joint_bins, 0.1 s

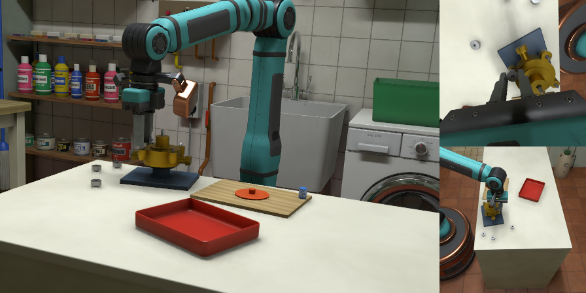R joints 3 -7 111 0 76 -102, 576 -30 104, 0 0 -100, -99 -15 0, 22. Camera 1495 763 351, -83 -52 -21, -54 84 6

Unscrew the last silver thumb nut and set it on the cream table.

128 128 128 128 128 92 0
